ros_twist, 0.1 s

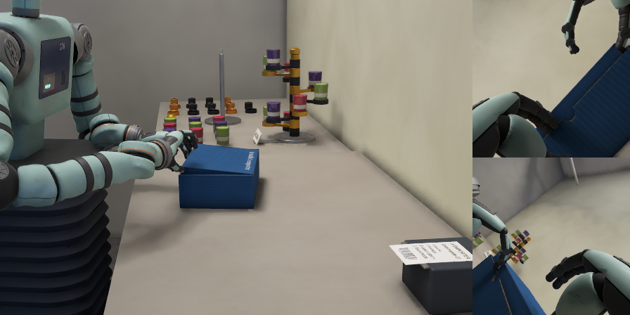R 421 -60 116, 31 70 -64, 26 59 77, 51, tips 13 7 104, 18 71 106, 3 70 105. L 377 69 73, 64 0 -77, -77 0 -64, 37, tips 13 -15 105, 18 -64 105, 4 -66 105. Base. Camera 669 -1426 464, -9 96 -25, 100 9 -2

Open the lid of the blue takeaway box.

right_twist: {linear: {x: 0.000, y: 0.000, z: 0.021}, angular: {x: 0.00, y: 0.00, z: 0.00}}
right_gripper: {position: 0.049}
right_thumb: {thumb_x: 0.000, thumb_y: 0.000, thumb_z: 0.000}
right_index: {index_x: 0.000, index_y: 0.000, index_z: 0.000}
right_middle: {middle_x: 0.000, middle_y: 0.000, middle_z: 0.000}
left_twist: {linear: {x: 0.000, y: 0.000, z: 0.000}, angular: {x: 0.00, y: 0.00, z: 0.00}}
left_gripper: {position: 0.034}
left_thumb: {thumb_x: 0.000, thumb_y: 0.000, thumb_z: 0.000}
left_index: {index_x: 0.000, index_y: 0.000, index_z: 0.000}
left_middle: {middle_x: -0.008, middle_y: 0.012, middle_z: -0.010}
cmd_vel: {linear: {x: 0.000, y: 0.000}, angular: {z: 0.00}}
